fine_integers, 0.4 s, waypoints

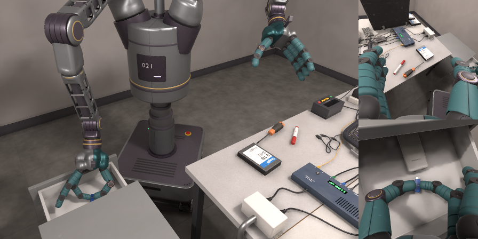R 664 -162 14, 58 12 -80, 45 -87 19, 8, tips 0 -21 209, 37 137 226, 0 15 211, -37 137 226. L 213 607 548, 87 9 -48, 19 -97 17, 202, tips 0 120 232, 37 -117 234, 0 -117 234, -37 -117 234. Camera 1416 382 1052, -81 -15 -57, -19 98 1
66371,-16168,1383,28453,7747,9676,758,0,-2082,20873,3685,13733,22610,0,1506,21077,-3685,13736,22608,21267,60746,54753,26356,3882,15731,20170,0,11955,23180,3685,-11687,23449,0,-11687,23449,-3685,-11687,23449

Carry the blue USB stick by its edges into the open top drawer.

66380,-16203,1092,28449,7739,9676,0,0,-1738,20700,3685,13633,22610,0,976,20809,-3685,13590,22677,21243,60742,54762,26353,3887,15736,20170,0,11957,23179,3685,-11692,23446,0,-11692,23446,-3685,-11692,23446
